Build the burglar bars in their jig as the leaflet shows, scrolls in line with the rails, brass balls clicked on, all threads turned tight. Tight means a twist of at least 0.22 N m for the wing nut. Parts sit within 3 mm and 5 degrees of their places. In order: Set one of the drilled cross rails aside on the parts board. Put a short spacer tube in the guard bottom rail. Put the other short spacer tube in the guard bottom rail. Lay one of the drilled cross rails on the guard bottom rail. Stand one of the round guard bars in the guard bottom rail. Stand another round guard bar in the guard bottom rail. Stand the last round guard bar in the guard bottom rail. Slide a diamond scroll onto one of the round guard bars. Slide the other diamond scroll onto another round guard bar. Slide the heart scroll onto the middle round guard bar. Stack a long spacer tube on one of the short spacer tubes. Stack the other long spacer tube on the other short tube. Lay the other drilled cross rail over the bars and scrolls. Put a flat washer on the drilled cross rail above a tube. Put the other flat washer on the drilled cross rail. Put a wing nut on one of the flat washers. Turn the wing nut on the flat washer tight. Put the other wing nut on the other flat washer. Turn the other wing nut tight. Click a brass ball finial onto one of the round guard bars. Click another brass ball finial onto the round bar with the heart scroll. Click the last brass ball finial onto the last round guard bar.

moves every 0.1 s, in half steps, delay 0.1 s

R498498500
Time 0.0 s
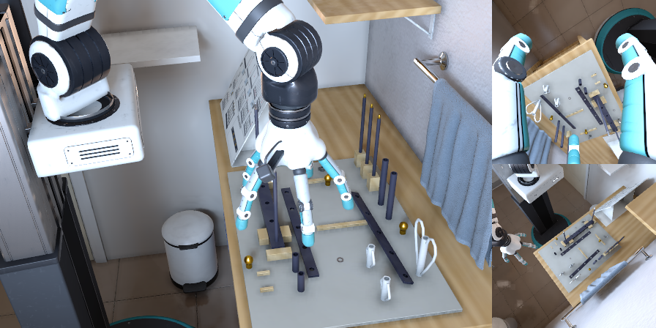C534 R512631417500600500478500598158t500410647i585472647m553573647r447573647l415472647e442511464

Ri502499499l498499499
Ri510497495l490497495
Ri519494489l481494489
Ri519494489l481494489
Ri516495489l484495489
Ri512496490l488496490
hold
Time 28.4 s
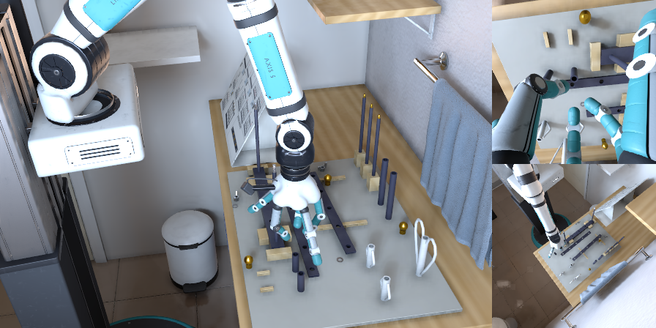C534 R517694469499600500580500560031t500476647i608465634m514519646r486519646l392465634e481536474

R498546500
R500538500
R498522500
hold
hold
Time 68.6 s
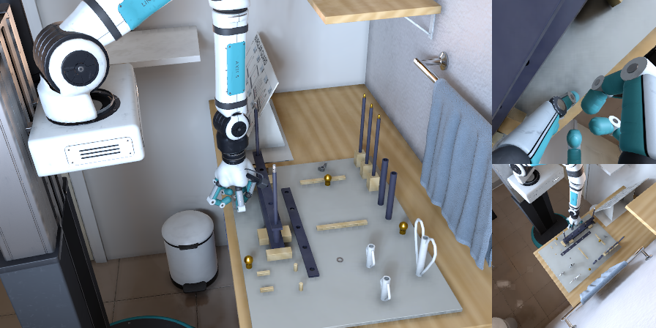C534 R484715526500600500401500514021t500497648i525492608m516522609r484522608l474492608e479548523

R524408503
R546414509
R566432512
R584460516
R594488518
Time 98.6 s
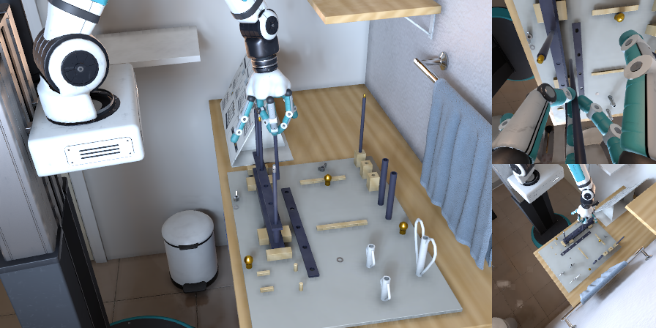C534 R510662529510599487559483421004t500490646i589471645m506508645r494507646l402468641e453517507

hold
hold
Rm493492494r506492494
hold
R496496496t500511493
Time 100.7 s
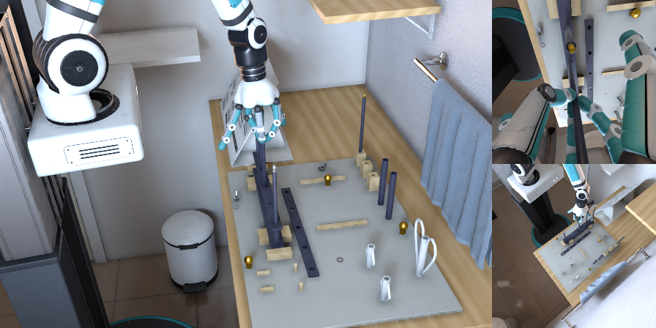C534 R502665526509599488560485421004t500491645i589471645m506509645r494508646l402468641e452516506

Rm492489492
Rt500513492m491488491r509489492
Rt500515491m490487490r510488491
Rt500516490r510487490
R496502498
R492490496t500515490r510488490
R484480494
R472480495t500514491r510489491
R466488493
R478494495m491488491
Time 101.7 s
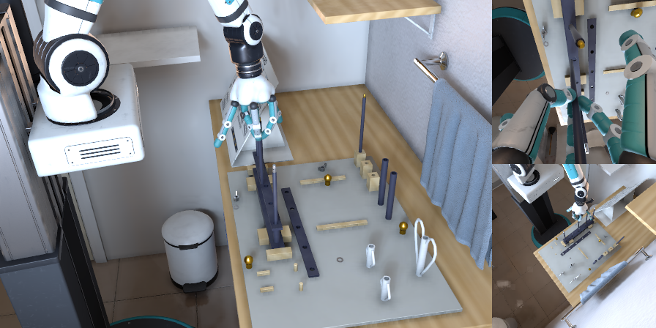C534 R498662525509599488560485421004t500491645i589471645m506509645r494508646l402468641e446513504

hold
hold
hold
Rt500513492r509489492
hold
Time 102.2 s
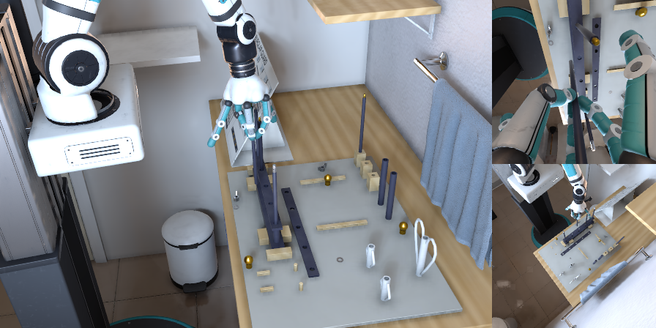C534 R496662525508599488560485421004t500491645i589471645m506509645r494508646l402468641e446513504

hold
R508498500r509490492
R520498501t500513492m491489492
R522498501
R518498502t500512492m492490492r508491492
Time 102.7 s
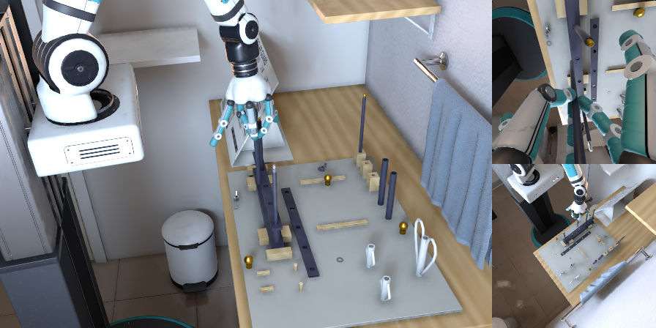C534 R499662526508599488560485421004t500490645i589471645m506509646r494508646l402468641e448514505

R514500500r508491493
R510504500t500511493
R504508500
R500510498t501512492r509491492
R498512498
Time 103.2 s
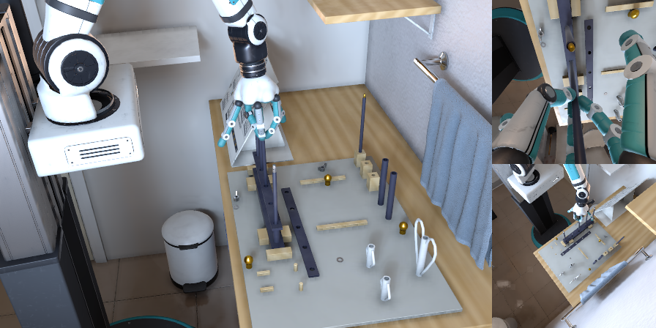C534 R502664526508599488560486421004t500490645i589471645m506509645r494508646l402468641e451515506

R498512498
R498506498t501513492m491489491r509490492
hold
Rt501514491m490488491r509489491
hold
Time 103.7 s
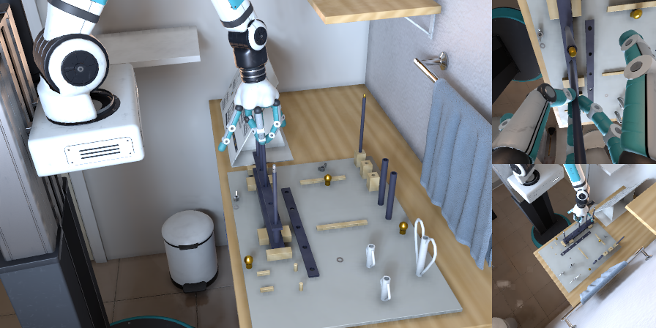C534 R502666526508599488560485421004t500490645i589471645m506509645r495508646l402468641e452516507

hold
R502518496502500502500
R504538494504500504500
R504540494t501513492m491489491r509490492
R500534496502500500500
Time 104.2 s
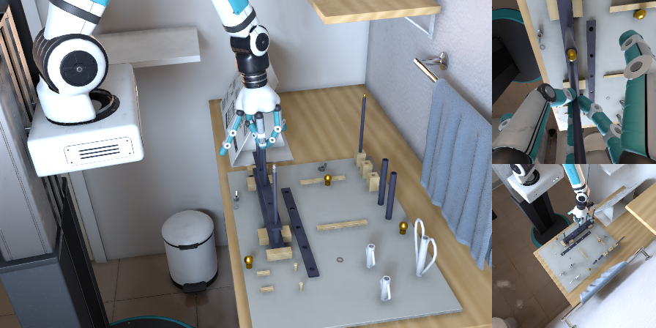C534 R502672526507599490560488421004t500490645i589471645m506509646r494507646l402468641e458520509

R498526496502500500500
R498518496
R500514498
R498516498
R498520498
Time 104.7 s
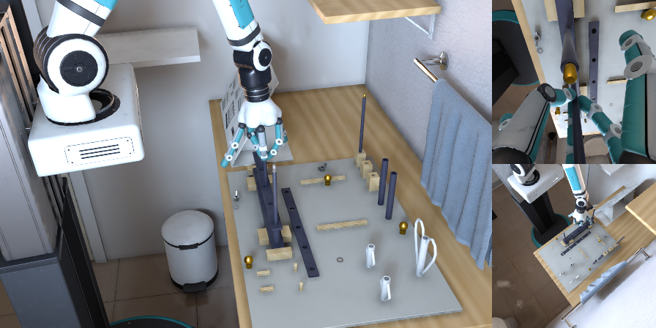C534 R503679525506599490560489421004t500490645i589471645m506508645r494507646l402468641e462524511

R498520498
R496520496
hold
Rt501514491m492486490
hold
R498508496
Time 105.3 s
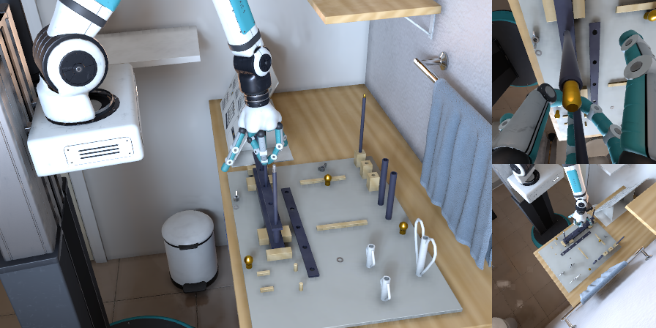C534 R503681526507599491560488421003t500491645i589471645m505510645r495507645l402468641e464525512

R498500496
R498492496t501514491m492485490r509489492
R498486496
R498482498
R498486498
Rt501514491r507491492
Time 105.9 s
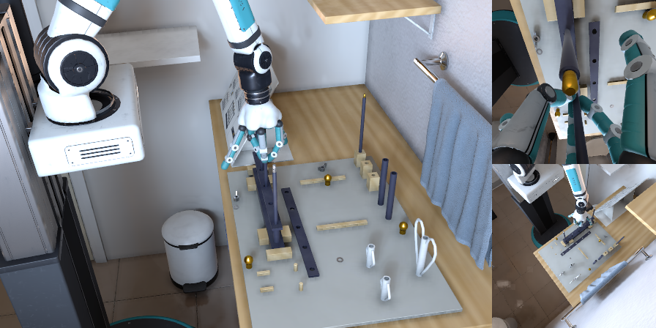C534 R502678526506599490560489421003t500491645i589471645m507509646r496507646l402468641e462523511

Rt501513492m491486490r507491493
hold
hold
R496502496506500502500
R496506494512500502500t501512492m491487490r506492494
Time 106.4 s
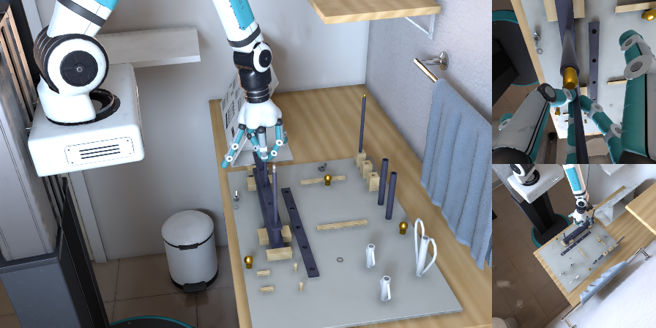C534 R502678526506599491560489421003t500490645i589471645m507509646r496507645l402468641e462523510

R498510494
R498512496
R498518500
R498522500
R500514498t501513492
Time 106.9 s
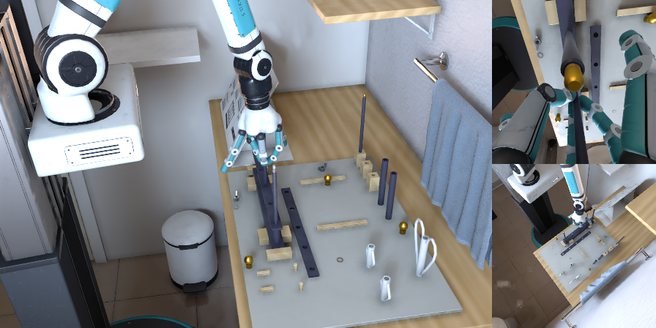C534 R502683525505600495560493420003t500490645i589471645m507509646r496507645l402468641e465526511

hold
Rt501513492m491486490
Rt501513492
R498498498t501510494m493490492r504494495
Rt500503498m497496498r501498499l499500500
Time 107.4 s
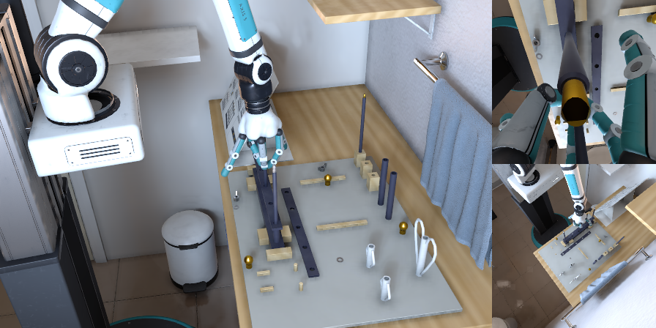C534 R502684525506600496560493420004t500490645i589471645m507509646r496507645l402468641e466527511

R498500498t500499500m500501500r500501500
Rr500501500
R498494498t500499500m501501500r500501500
R498478498r499501500l501500501
R500460498t500497499m502502499r498502499
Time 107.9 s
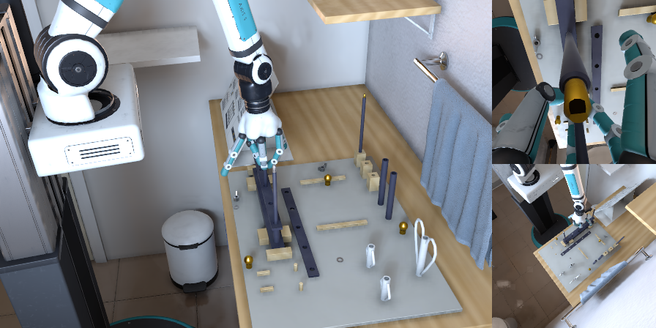C534 R502682525506600495560493420008t500488646i589471645m509511647r495508646l402468641e465525510

R498446496t500493500i508497496m504505499r495507500l496498497
R498438496t500491501i513496492m504506500r494508501l492497494
R498428498i513496492m503505501l490497492
R500418498i513496491l490497492
R498414500i510497493r498502500l492498493
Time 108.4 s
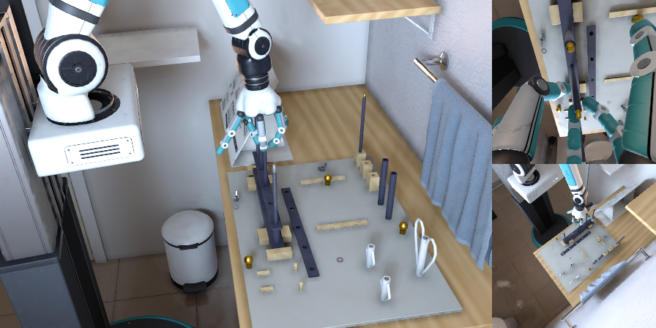C534 R502664525506600496560493420025t500479646i602467637m512516646r489516646l394466636e451515503

R500420504500496500500i508497494m500501500r499501500
R506450510502478500500i507498495l496499496
R516482516506458500500l497499497
R533504519508446498500l497499497
R547516521508440496500
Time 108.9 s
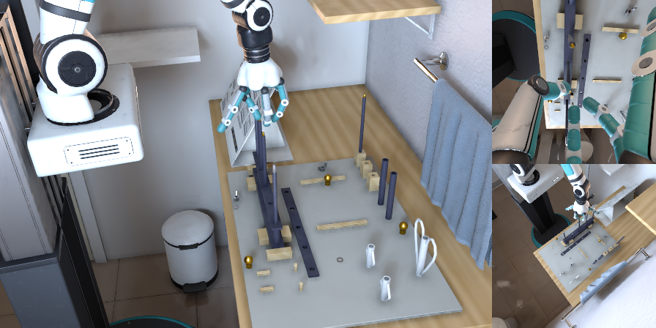C534 R508654530508600502583495444026t500479646i611464631m512517646r488517646l390464632e445511500

R557520523506438496500i502499498
R565516524506436494500l496499496
R575510526508436492500
R581504528508438490500i501500499l497499497
R587496530508438488500
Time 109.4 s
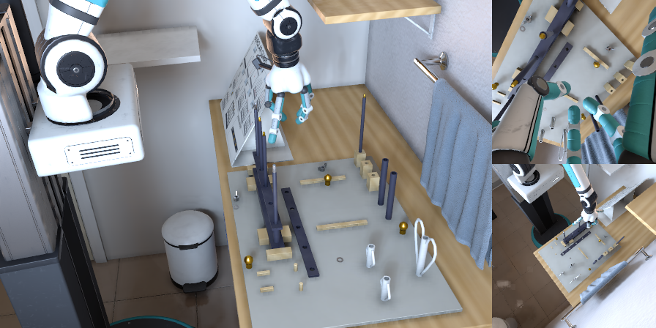C534 R526658537509599512599491495026t500479646i613463629m512517646r488517646l389464631e458519503

R591490534506438486500
R591482538506440486500
R589478542506442486500
R587474546506442484500
R583472550506444482500
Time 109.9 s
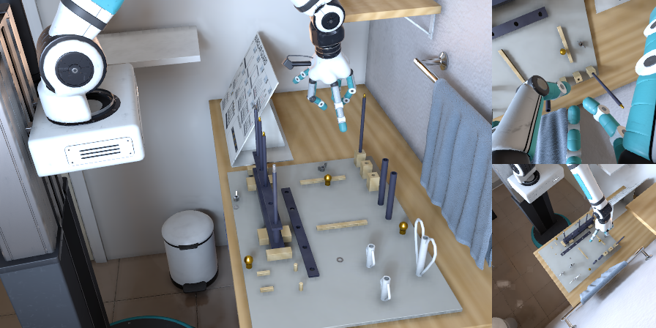C534 R551653549511597523585478548026t500479646i613464629m512517646r488517646l389464631e470528506

R579474556503444480500
R574480560503442478500
R562498566503444478500
R550520567503450480500
R531552555504464486500
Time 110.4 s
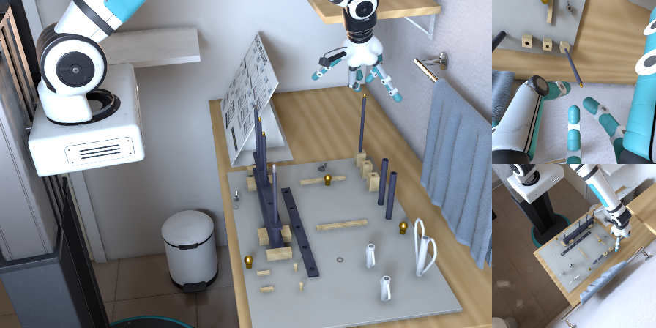C534 R570652567514593533544465583026t500479646i613464629m512517646r488517646l389464631e480542512

R513576538504480492500
R503580520502494496500
R500568508500502498500
R498540500
hold
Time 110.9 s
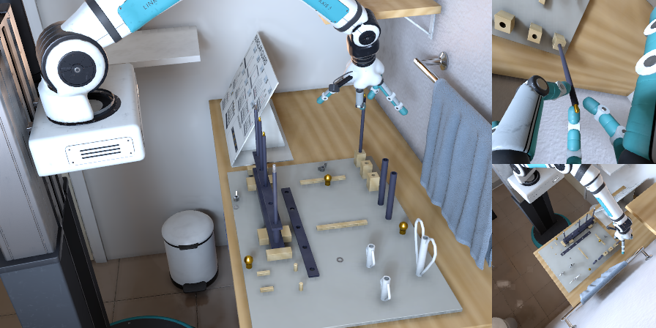C534 R573670574514593534536463586026t500479646i613464629m512517646r488517646l389464631e486554517

hold
hold
hold
R498520498t500501500m499499500r501499500l499499498
R498540498t500505500m497496500r503496500
R498548498t500508500m495493500r505493500
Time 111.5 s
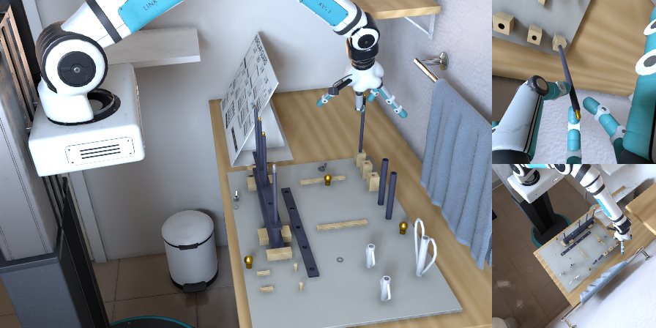C534 R572675574515593534536463586024t500480646i613464629m512516646r488516646l390464632e487557517

R498546498t500508500
R498542498t500509496i498501502m495493496r505493496l497499498
R498534498502502500500t500501500i499500500m499499500r501499500l496499496
R498518496t500500501r501498501
R498506496500500500500t500508496i499500501m495493496r505493496l499500499
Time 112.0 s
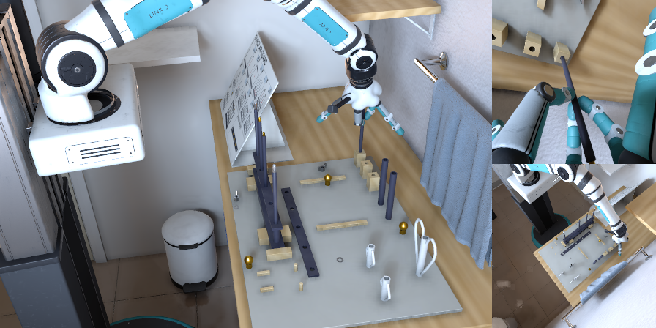C534 R572685574515593535537462585009t500488645i611464630m508511646r492510646l389464631e490564518

Rt500522484i497501503m487483486r513483486l505502504
Rt500529476i495502504m483477479r517477478
Rt500525481i494502505m485480483r514481483l506502505
Rt500522484i494502505r514482484l506502505
Ri494502505m485480482r514481483l506502505
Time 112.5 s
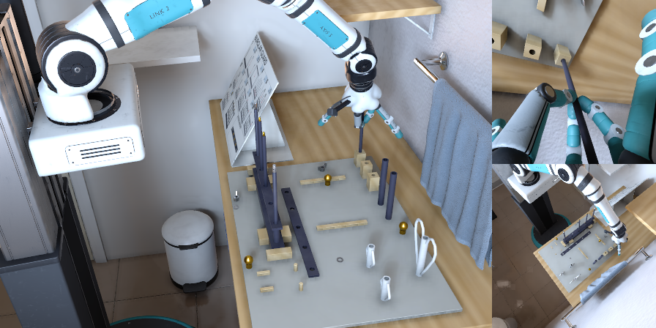C534 R572685574515593535536462585004t500492643i607466634m507509645r494508645l394465634e490564518

Ri494502504l506502504
Ri494502504r514482483l506502504
Ri493502504l506502504
R498494498i493502504r514482484l507502504
Rt500521485i493502504l507502504
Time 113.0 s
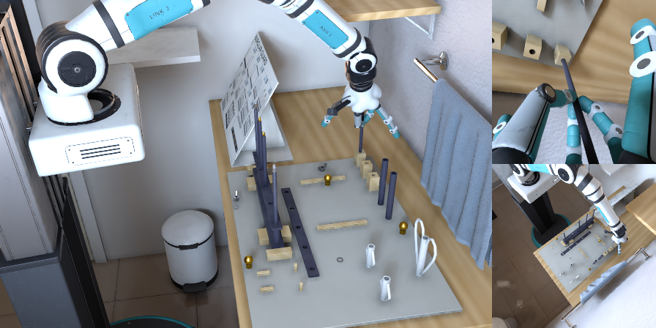C534 R572685574515593535536463585004t500492644i598468640m507509645r494508645l402468641e490564518

Ri494502503l506502503
Ri494502503l505502502
hold
Rt500520486m485481483r514483485l502501501
R498486498
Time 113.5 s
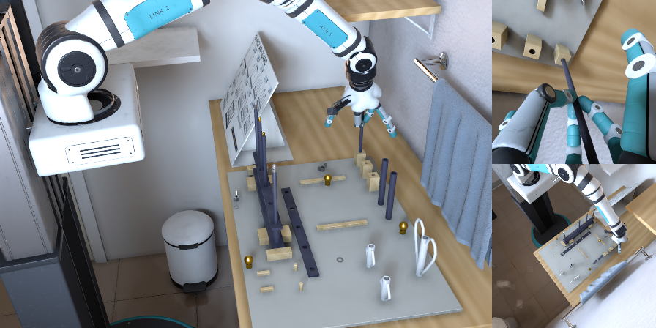C534 R572685574515593534536463585004t500492644i590471645m507509645r494508645l411471645e490564518

R498466498t500519486r514484485
R498444498
R498428496t500519487m485481484
R486422484
R467426465498500500500
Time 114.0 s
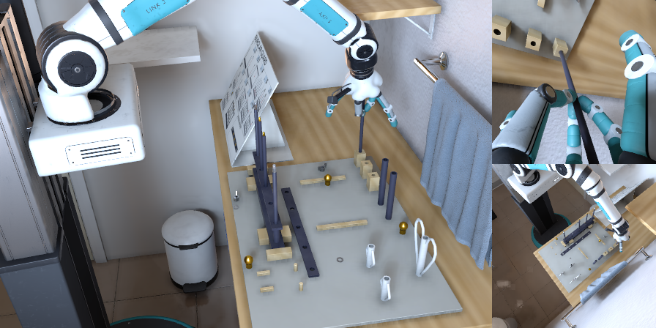C534 R572672573515593535536462585004t500492644i589471645m507509645r494508645l411471645e486553516

R449436445496500502500t500519486m486483485r513486487
R436446434496500502500t500519486m486484486r513487488
R430458428494500504500t500518487m487485487r513488489
R426466426492500504500
R426472424492500504500
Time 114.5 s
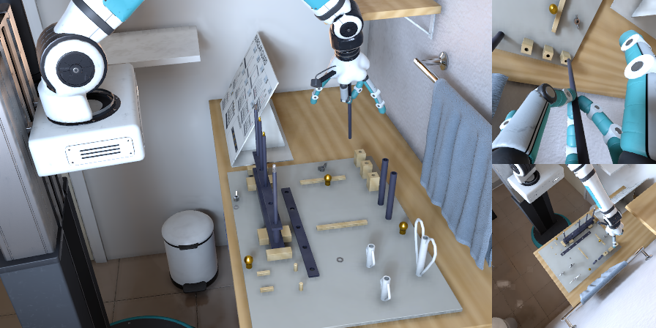C534 R556658557514594531537466587003t500491645i589471645m506509645r494507645l411471645e473532507

R426476424492500504500
R424480422492498504500
R424484422492498504500t500517488r512489489
R424488422492500504500
R424492422492500504500
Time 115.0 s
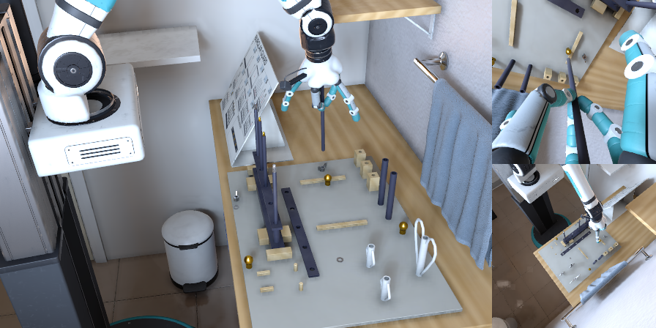C534 R536652536511596524538473589003t500491645i589471645m506509645r494507645l411471645e459518498

R424498422492500504500
R424502422492500504500
R426512424492500504500
R428526426492500504500
R442538439494500504500
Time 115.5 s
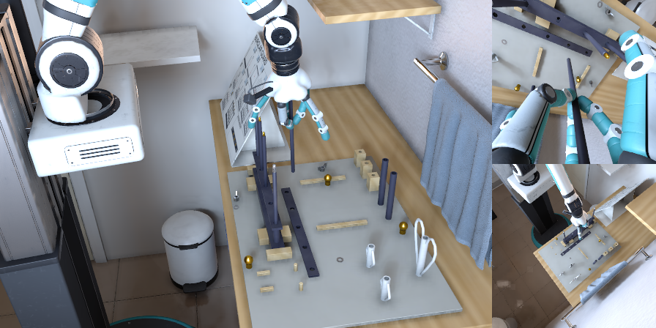C534 R515654515508598518538481590003t500491645i589471645m506509645r494507645l411471645e449512491

R465544463
R484536482
R494516492498500500500r513490490
hold
hold
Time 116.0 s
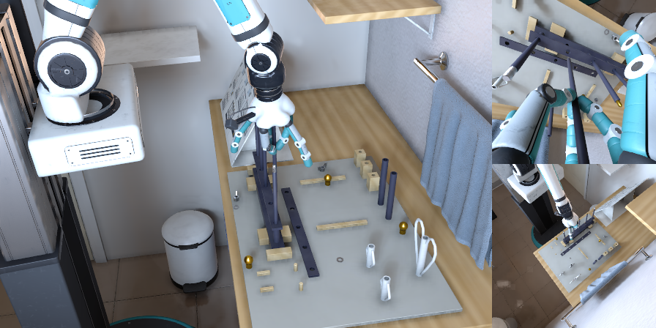C534 R509662508507599515539483591003t500491645i589471645m506509645r494507645l411471645e452513490

hold
R498498498
hold
hold
hold
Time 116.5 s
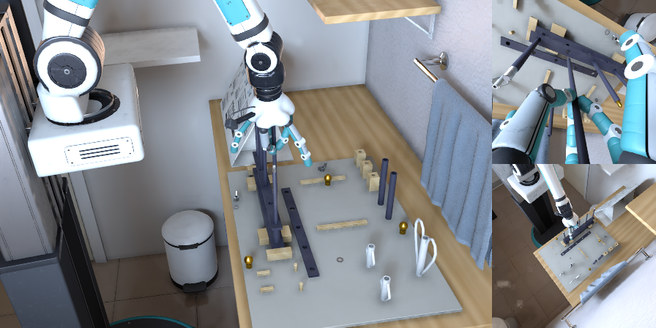C534 R509662508507599515539483591004t500491645i589471645m506509645r494508645l411471645e452513490

hold
hold
R498500498
hold
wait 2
R490498494
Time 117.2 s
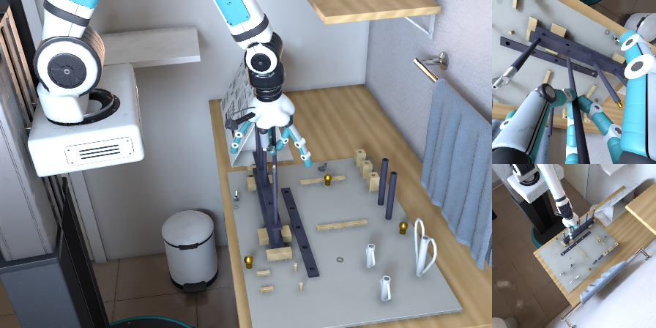C534 R509662508507599515539483591004t500491645i589471645m506509645r494508645l411471645e453513490

R480498489
R480500489
R486502490
R494506494
R498510496m487485486r513491491
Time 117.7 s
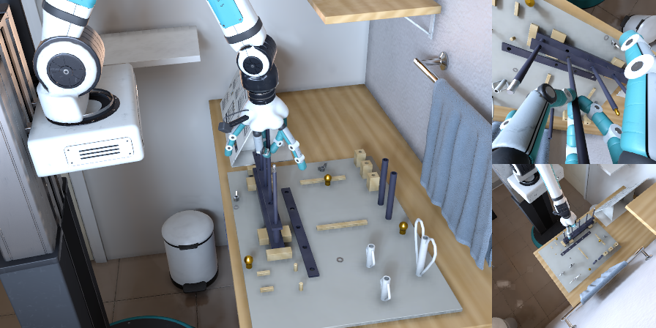C534 R505664506507599515539483591004t500491645i589471645m506509645r494508645l411471645e452513489

R498514498
R498514498
hold
hold
hold
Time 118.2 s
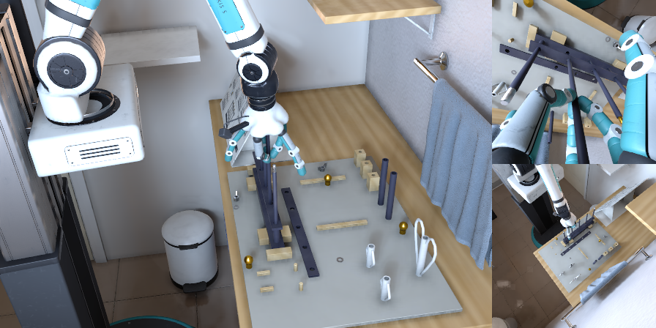C534 R505666506507599515539483591004t500491645i589471645m506509645r494508645l411471645e454514490

R498498498
hold
hold
R500518500
R502538500500500502500
R502542498
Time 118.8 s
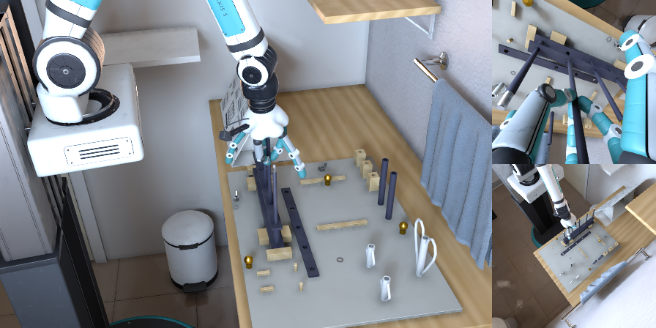C534 R505671507506599515539484591004t500491645i589471645m506509645r494508645l411471645e459517490

R502534498
R498524498
R498518498500500500500
R498516498
R498516498
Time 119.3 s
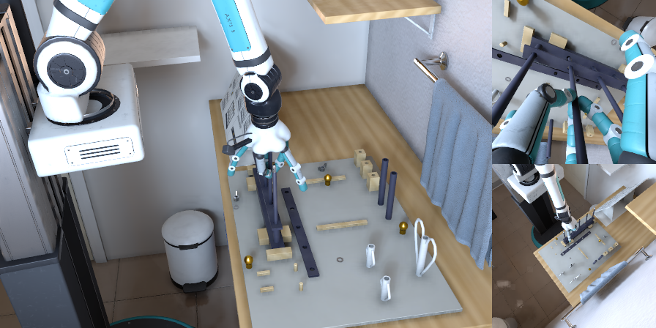C534 R506679506505599515539484591004t500491645i589471645m506509645r494508645l411471645e466522491

R498518498
R498522498
R496520498t500517488m486482485r511486489
Rt500517488m484480482r511482486
Rt500520485m486481485r511479484
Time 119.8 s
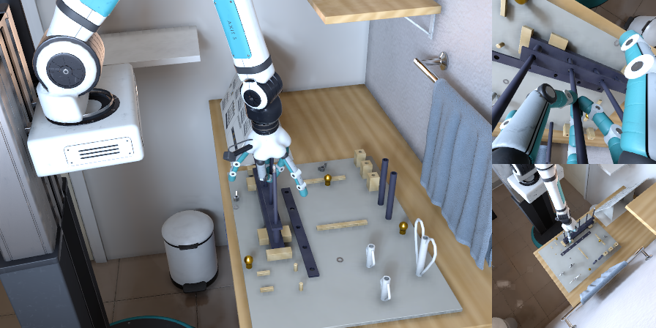C534 R506681506506599515539484591004t500493643i589471645m507509645r496511646l411471645e469523492

Rr511479483
R496508500m486481484r512479483
R496500500m485481484
R496492498
R496486498
R498482498
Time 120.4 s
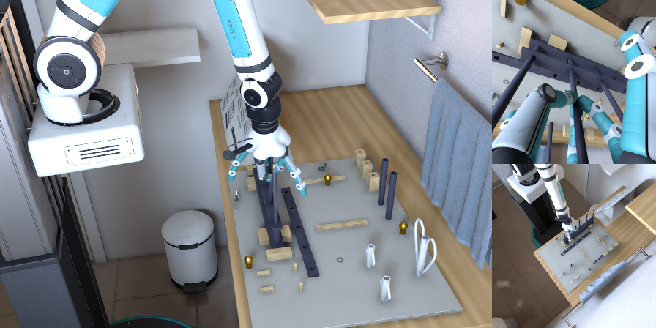C534 R506680506505599515539484591004t500493643i589471645m508509645r496511646l411471645e467523492

R498486498
Rm485482484r511480484
hold
hold
hold
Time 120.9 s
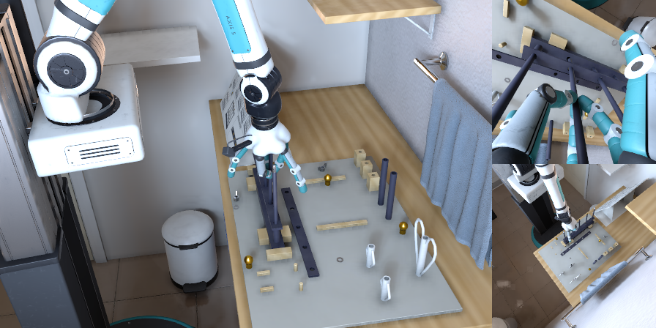C534 R506679506505599515539484591004t500493643i589471645m507509645r496511646l411471645e466522491

R498502498500500498500
R496506498500500496500
R496510496500500496500
R498514496
R498518498
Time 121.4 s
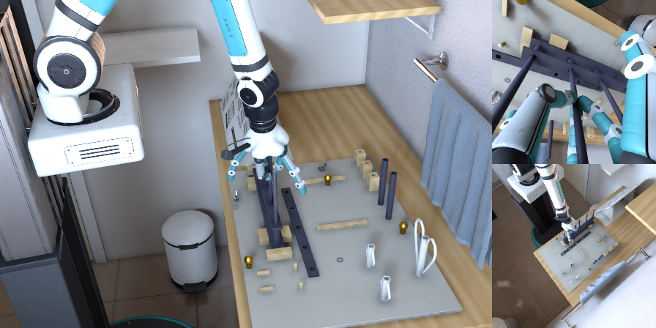C534 R505681506507599515539484591004t500493643i589471645m507509645r496511646l411471645e468523492

R500520500
R498512498
R498504498m483483483r512481484
R498498498
hold
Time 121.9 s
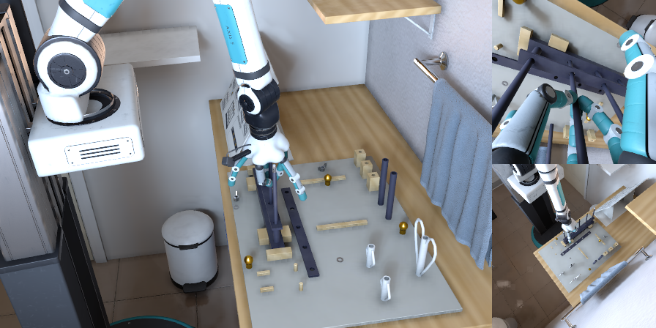C534 R506684506508599515539484591004t500493643i589471645m507509645r496511646l411471645e470525492

R498498498t500515489m487486488r509485489
R498500498t500505497m495495497r504495497
Rt500499500m500501500r501500500
Rr500501500
R498494498t500499499m501500499
R498476498m500500499r500500499
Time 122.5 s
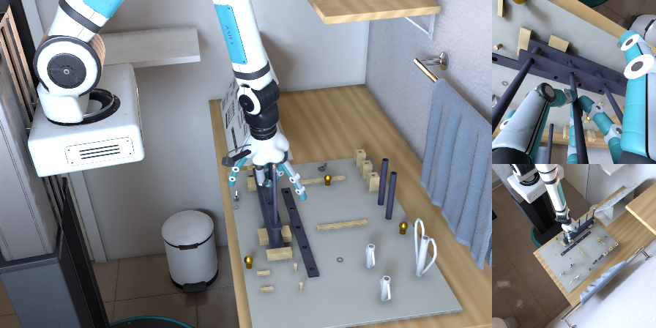C534 R505684506507599515539484591008t500491644i589471645m508511646r495513647l411471645e470525492

R498458498t500498499m501502499r499502499
R498442498t500491501i508497496m503505500r495505499l492497496
R498432498t500486503i513496493m505507501r493506500l485495491
R498420498i513496492m504507501r493505501l484495490
R504414498500504500500i513496491r495503501l486495490
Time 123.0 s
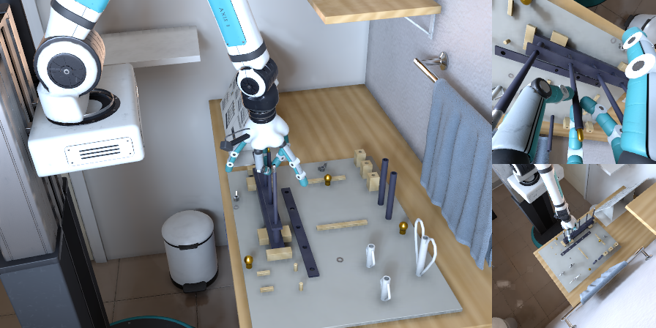C534 R505670506508599515539483591023t500481645i597468641m512516646r490517646l402468640e455515490

R522428493498516504500t500498501i511496491l490497492
R544452489498528508500t500499501m501501500r498501500l493497494
R574486482498542508500i506498495l495498496
R593514476496554510500
R597534469496556510500
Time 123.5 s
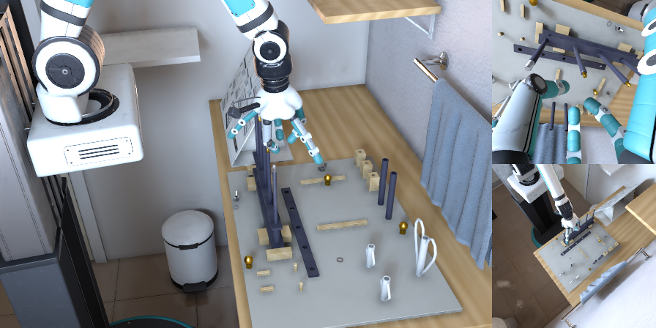C534 R518658503506599511561487578031t500476647i611464631m514519646r486519646l388463630e456515489

R591544464494552508500i502500499
R585548456494550506500
R581552452496548504500
R575556448496544504500
R569558444494540504500
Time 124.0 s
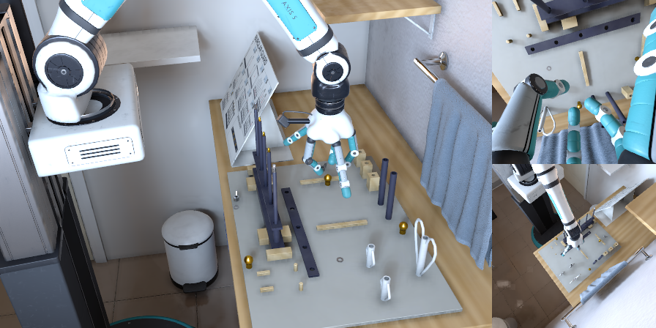C534 R542671492502600505591497540032t500476647i613464629m514519646r486520646l387463629e478532486

R562562440494536502500
R554566439496532500500
R544570437496524500500
R534572437498516500500
R519566455498506498500
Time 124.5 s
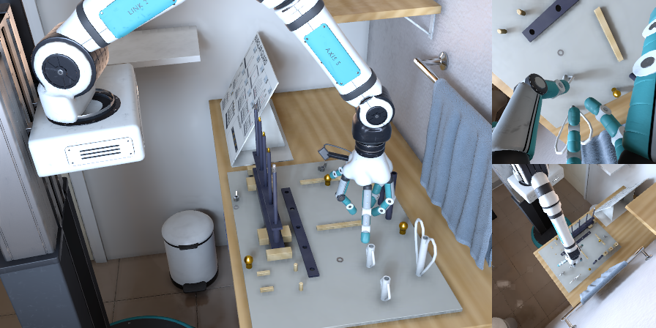C534 R558690475499600501599501512032t500476647i613464629m514519646r486520646l387463629e492552478

R507552476500498496500
R502528492500496498500
R498508498
hold
hold
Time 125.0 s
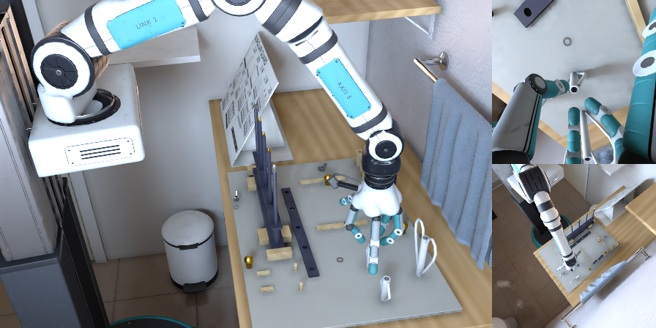C534 R560700470500600500599500512032t500476647i613464629m514519646r486520646l387463629e495558476

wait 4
R498496500
hold
R498498500
hold
hold
R498514500t500504500m498498500r502497500
